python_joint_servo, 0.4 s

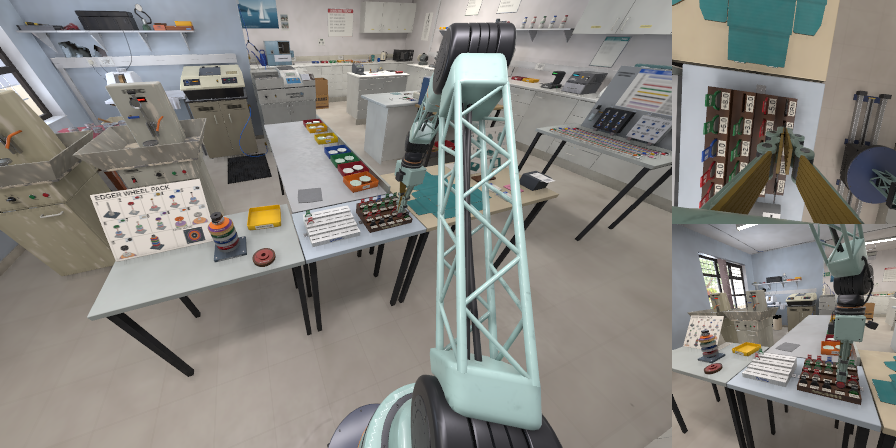R joints 29 52 83 0 46 61, 820 -437 101, -1 1 -100, -100 0 1, 2. Torso joints 148. Camera 60 182 786, 72 -25 -65, -33 -94 0
arm.servo_j([0.506, 0.910, 1.443, 0.004, 0.797, 1.066])
arm.gripper.move(0.002)
torso.move(0.148)

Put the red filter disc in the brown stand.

arm.servo_j([0.502, 0.912, 1.455, -0.004, 0.773, 1.076])
arm.gripper.move(0.000)
